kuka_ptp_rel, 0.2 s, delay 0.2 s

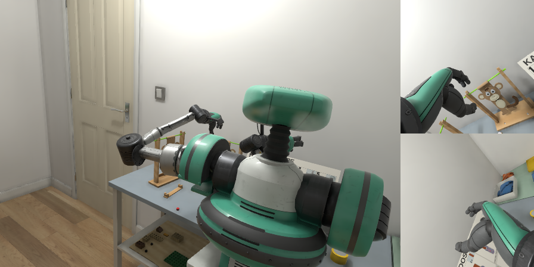R joints 51 -19 -62 111 -68 -115 125, 453 65 398, 98 17 -9, 17 -99 -2, 78, tips 15 1 124, 24 93 125, 6 94 125, -10 40 66, -22 39 59. L joints -34 81 62 119 60 -48 28, 542 429 333, 52 10 -85, -86 2 -52, 51, tips 14 -14 124, 23 -80 125, 6 -80 125, -10 -41 66, -22 -39 60. Torso joints 207. Base. Camera -611 -165 677, 83 49 -27, 53 -85 8

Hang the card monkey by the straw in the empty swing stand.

END
